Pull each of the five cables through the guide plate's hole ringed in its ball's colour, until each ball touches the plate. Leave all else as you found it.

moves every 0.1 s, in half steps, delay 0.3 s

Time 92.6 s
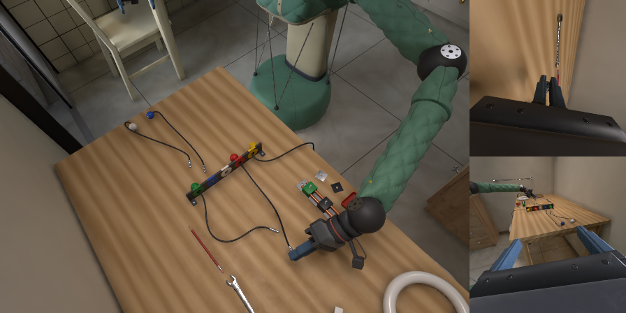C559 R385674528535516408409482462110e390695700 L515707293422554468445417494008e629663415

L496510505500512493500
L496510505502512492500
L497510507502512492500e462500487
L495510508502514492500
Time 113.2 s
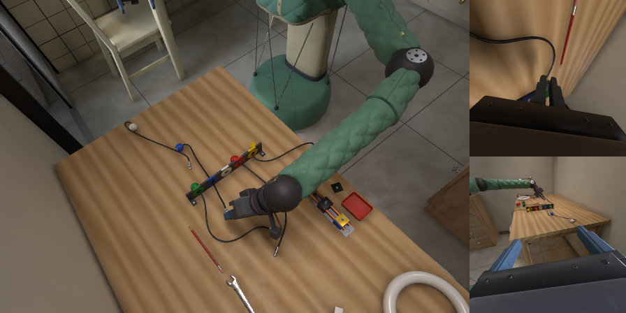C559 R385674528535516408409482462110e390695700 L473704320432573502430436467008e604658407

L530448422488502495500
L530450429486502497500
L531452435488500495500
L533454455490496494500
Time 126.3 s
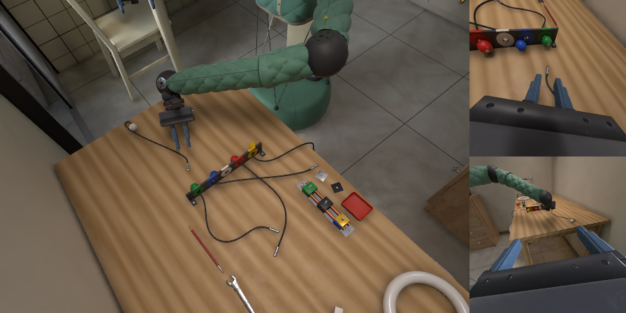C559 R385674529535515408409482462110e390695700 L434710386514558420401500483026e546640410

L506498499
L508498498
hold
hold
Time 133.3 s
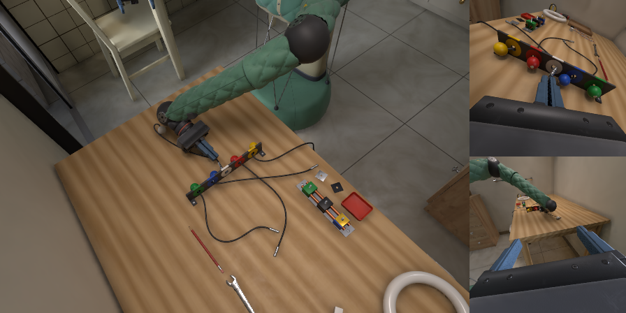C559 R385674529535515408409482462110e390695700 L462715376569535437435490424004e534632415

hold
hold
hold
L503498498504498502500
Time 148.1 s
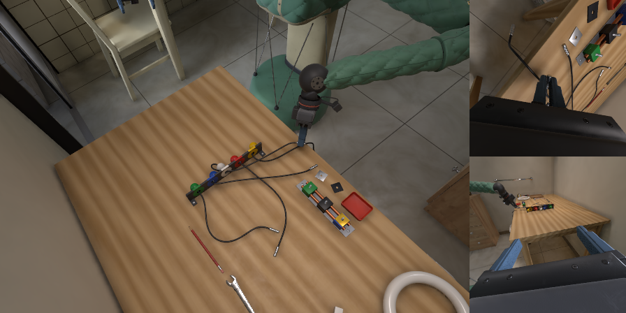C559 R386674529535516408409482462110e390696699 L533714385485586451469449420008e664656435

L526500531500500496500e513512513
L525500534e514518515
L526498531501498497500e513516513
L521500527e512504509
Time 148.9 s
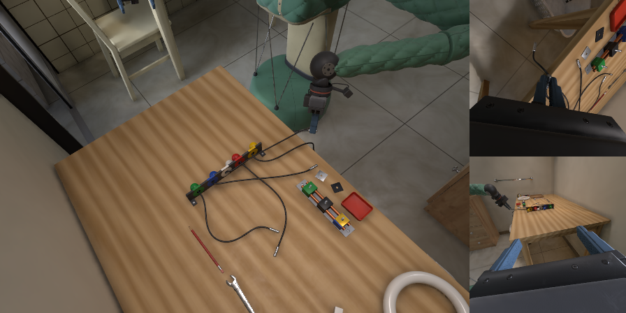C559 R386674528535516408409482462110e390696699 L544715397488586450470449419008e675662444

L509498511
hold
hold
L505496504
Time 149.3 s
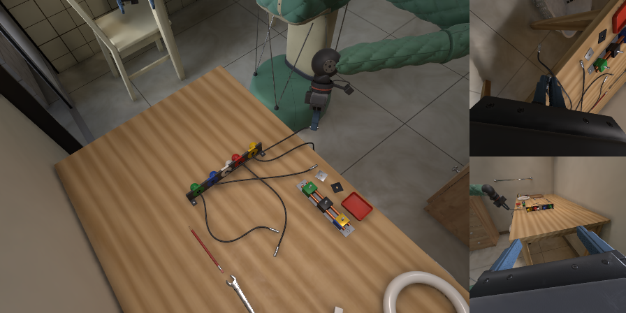C559 R385674528535516408409482462110e390696699 L545715401487586450470448420008e677663446

hold
L503500505
L496510509504500502500
L490520515509498507500
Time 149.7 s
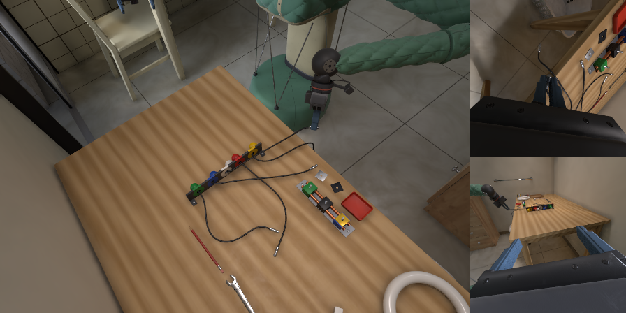C559 R385674528535516408409482462110e390696699 L545715401487586450470448420008e677663447

L485526518511498507500
L482526517510498508500
L481526516510500508500
L483524515510500508500
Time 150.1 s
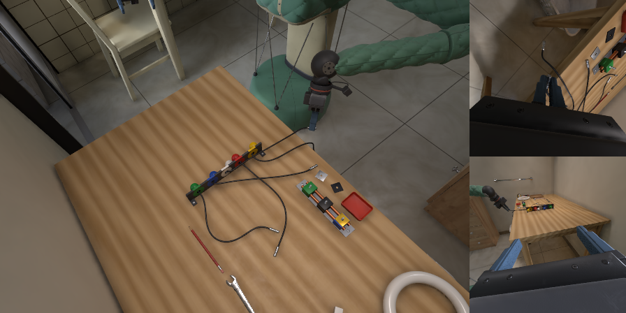C559 R385674528535516408409482462110e390696699 L543718402485587453473450418008e677663446

L489514509506500506500
hold
hold
hold
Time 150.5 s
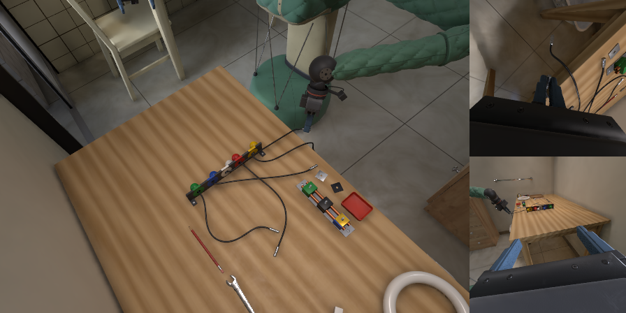C559 R385674528535516408409482462110e390696699 L540724405480589458476454414008e675662445

hold
hold
hold
hold
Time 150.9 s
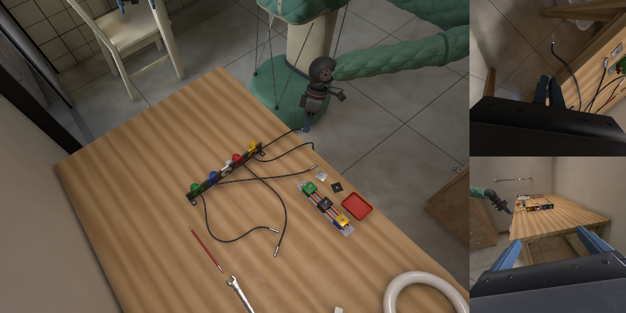C559 R385674528535516408409482462110e390696699 L539724405479589458477454414008e675662445

L501496502500500500518
hold
hold
hold
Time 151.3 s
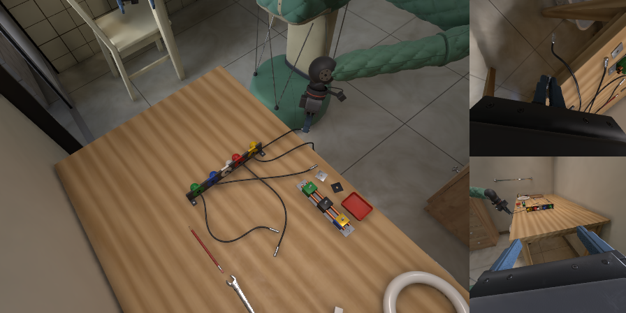C559 R385674528535516408409482462110e390696699 L539724405479589458477454414008e675662444

hold
hold
L503490505
L506470515
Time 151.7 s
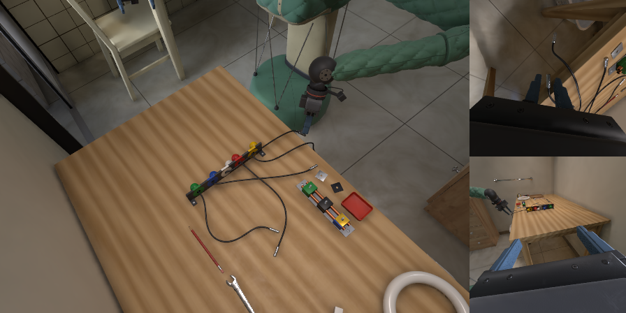C559 R385674528535516408409482462110e390696699 L539724405479589458477454414026e675662444

L511448522e505510509
L512428523e505510509
L507424516e502508503
L504436511
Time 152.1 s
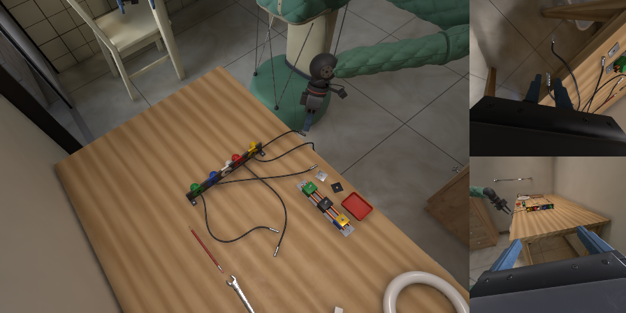C559 R385674528535516408409482462110e390696699 L540722406480589458477454414026e676662445

L503456505
L502480503
hold
hold
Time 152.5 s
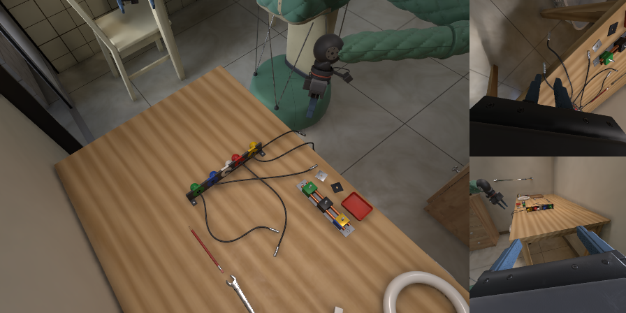C559 R385673528535516408409482462110e390696699 L541707410479588458477454414026e678665448

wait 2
L484498484507500508494
L464500468514498515500
L451502452519498521500
L441502444524500525500
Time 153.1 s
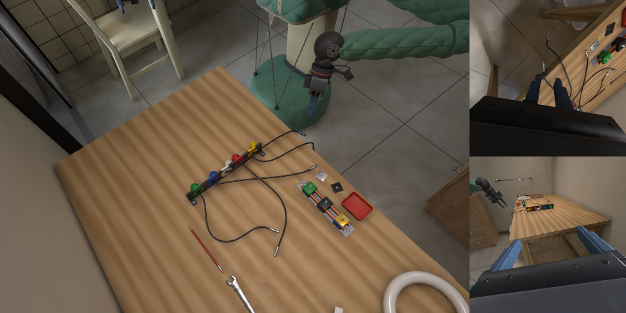C559 R385674528535516408409482462110e390696699 L542705410479589458477454414026e678665448

L438500442525500527500
L438500442524498528500
L438502442525498530500
L436502440525498530500
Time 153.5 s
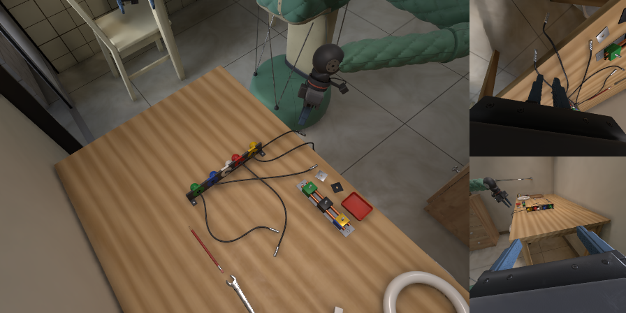C559 R385674528535516408409482462110e390696699 L532706400468590470483464408020e673661443

L438500442525498530500
L438502442526498529500
L442508446525500527500
L450516455523500526500
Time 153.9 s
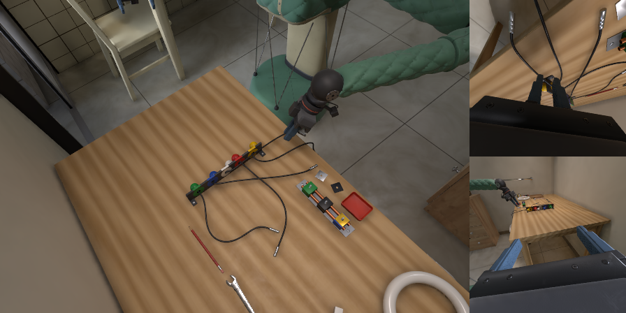C559 R385674528535516408409482462110e390696699 L518707388450586486490478403020e666656436

L468528473518498522500
L488536491511498514500
L500526500505498509500
hold
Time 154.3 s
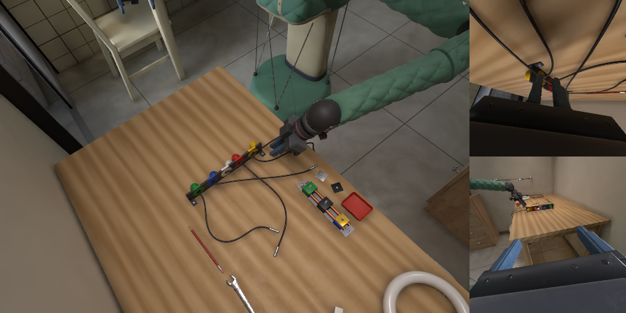C559 R385674528535516408409482462110e390696699 L506710376435576501493495400020e656652429

hold
hold
Re497506490 L483504503499502494500e470482481
L472514503498502489500e449474470
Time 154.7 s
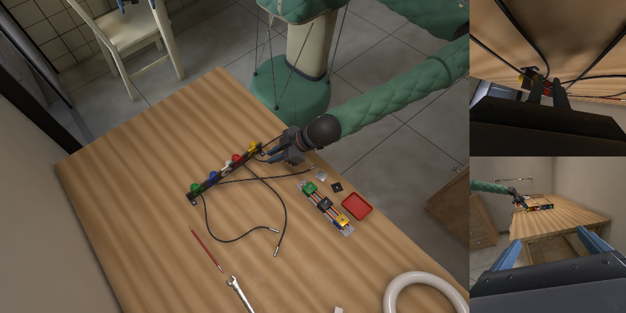C559 R386673528535516408409482462110e390696699 L505715374429571504495500400020e655652428

L476518503499500491500
R500498504 L493522504
L500514504
R502496503
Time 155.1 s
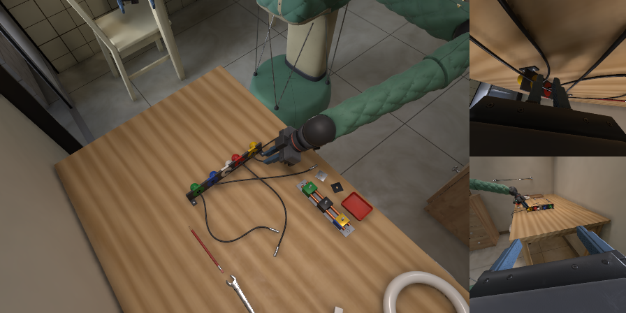C559 R386674528535516408409482462110e390696699 L501717374432573504494500400020e651650425

hold
L501496502500500500480
R499498503
L501496502
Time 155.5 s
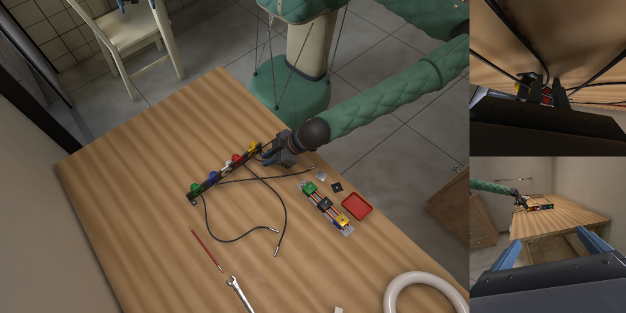C559 R386673528535516408409482462110e390695699 L501720375433574504494500400020e649649424

hold
hold
R499498503
hold
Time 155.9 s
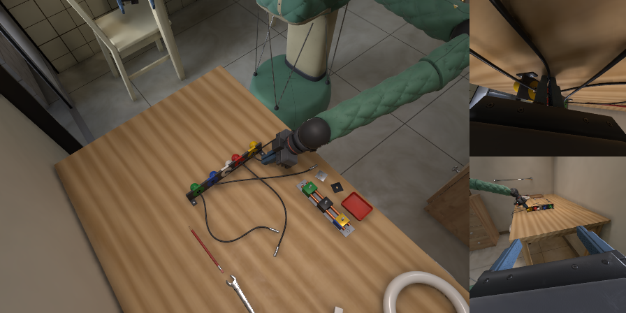C559 R386674528535516408409482462110e390696699 L500720375433574504494500400004e649649424

L503496501
L506496499
L508496498
L508496498
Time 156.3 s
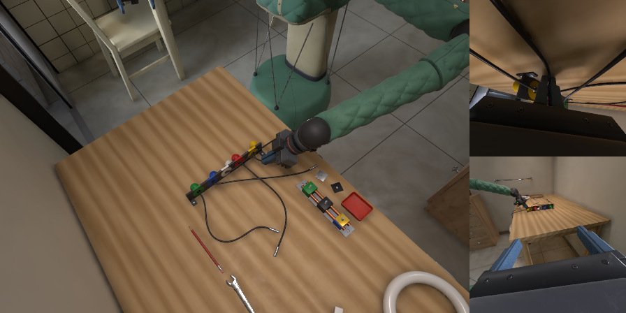C559 R385674528535516408409482462110e390696699 L500720375433574504494500400004e649649424

hold
L503496501
hold
hold
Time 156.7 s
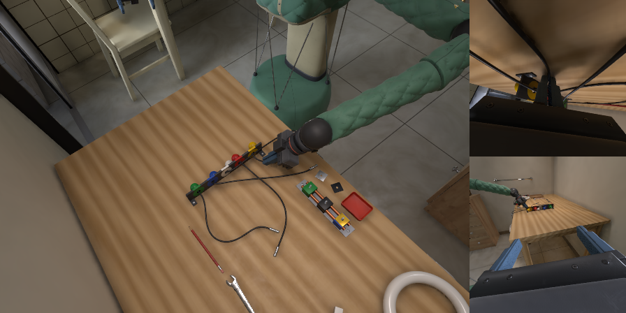C559 R385674528535516408409482462110e390696699 L502720374433574504494500400004e650650424

L502496496
L503496493
L501496495
hold
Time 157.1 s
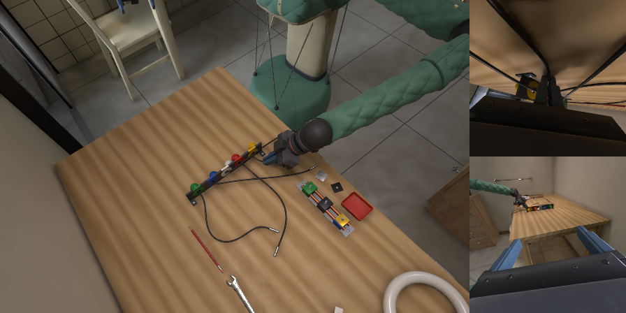C559 R385674528535516408409482462110e390696699 L502720374433574504494500400004e650650425

hold
hold
L503496501499500498516
hold
hold
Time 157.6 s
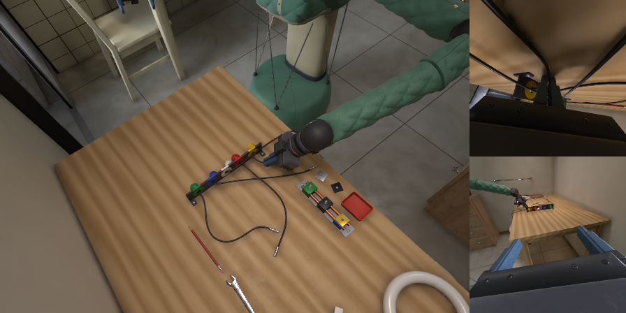C559 R385674528535516408409482462110e390696699 L502720373433574504494500400004e649650424

L501496502
hold
L501496502498500501500
hold
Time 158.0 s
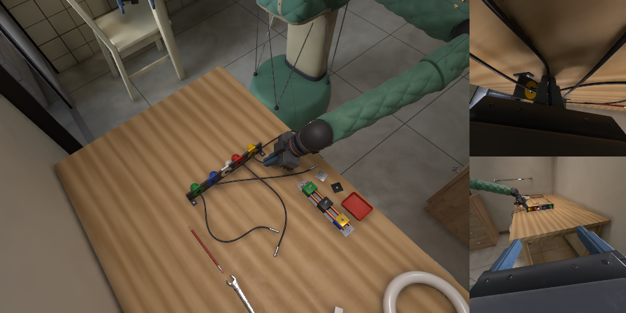C559 R385674528535516408409482462110e390696699 L502720373434575504494500400004e649649424

hold
hold
hold
L504482502
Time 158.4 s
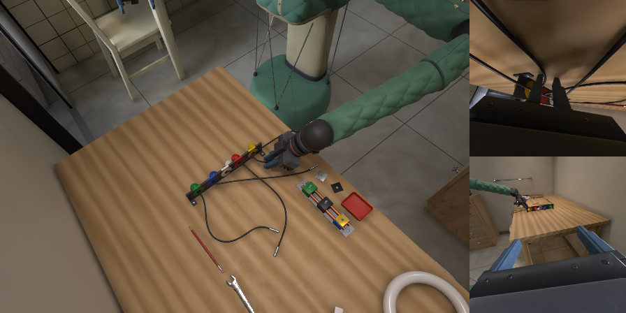C559 R385674528535516408409482462110e390696699 L502720372433574504494500400020e650650424

L510460501
L521434504497500499500
L529418510493500500500
L538408517489500502500
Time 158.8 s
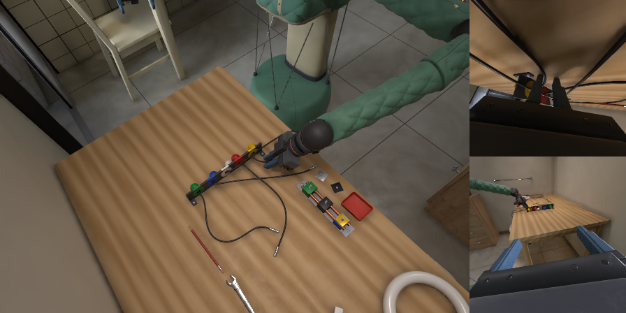C559 R385674528535516408409482462110e390696699 L502720373433574504494500400020e650650425

L539404519487500501500
L536410521487500501540
L534412522486500499540
L529426518488500500540
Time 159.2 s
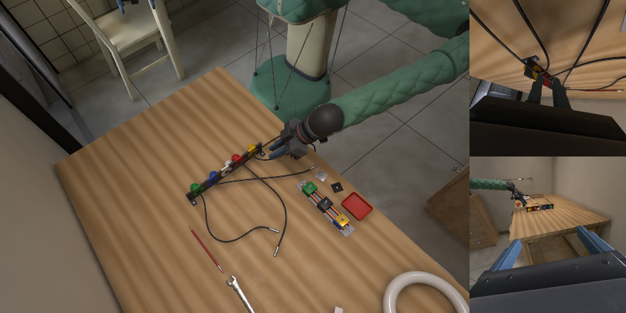C559 R385674528535516408409482462110e390695699 L508704374433574500494495400020e658652430

L523438515489502502540
L513462511494502501540
L508482505497500499526
hold
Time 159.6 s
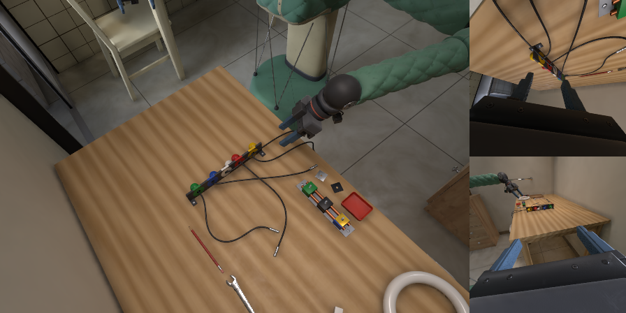C559 R385674528535516408409482462110e390696699 L515687378433574493494485401064e666655436

L499496503
hold
hold
hold
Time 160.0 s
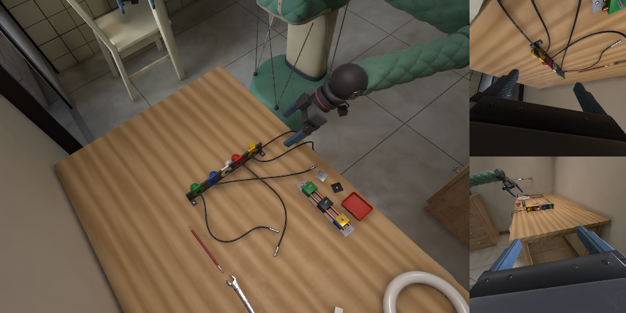C559 R385674528535516408409482462110e390696699 L517682379433573491494482402110e668656437

hold
hold
hold
hold
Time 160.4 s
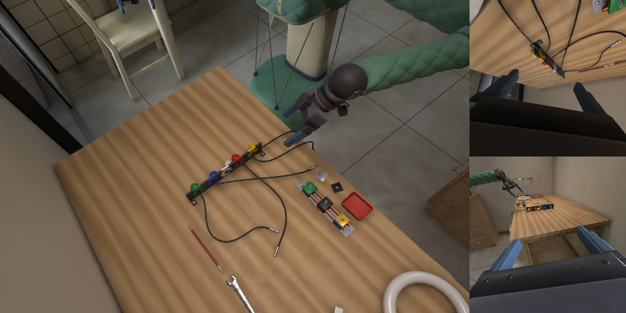C559 R385674528535516408409482462110e390696699 L517682379433573491494482402110e668656437

hold
hold
hold
hold
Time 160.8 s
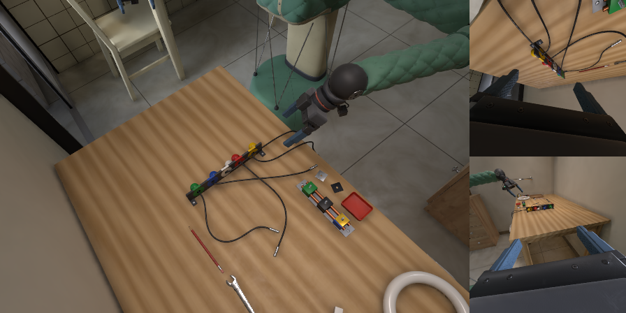C559 R385674528535516408409482462110e390696699 L517682379433573491494482402110e668656437

hold
hold
hold
hold
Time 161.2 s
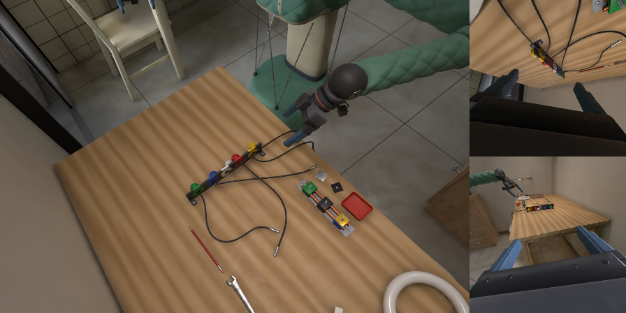C559 R385674528535516408409482462110e390696699 L517682379433573491494482402110e668656437

hold
hold
hold
hold
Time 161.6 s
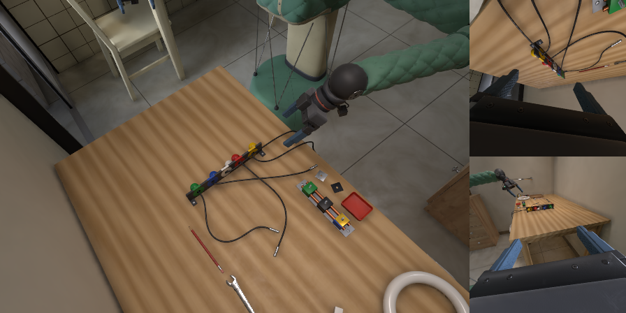C559 R385674528535516408409482462110e390696699 L517682379433573491494482402110e668656437

hold
hold
hold
hold
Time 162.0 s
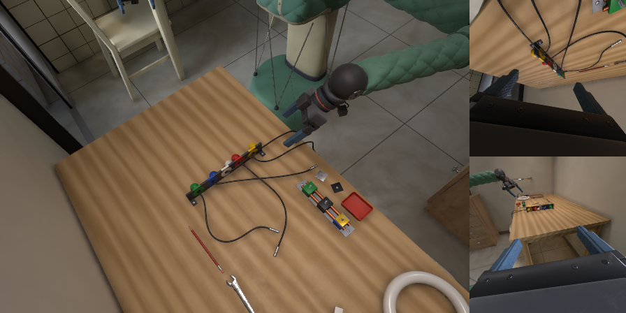C559 R385674528535516408409482462110e390696699 L517682379433573491494482402110e668656437

done
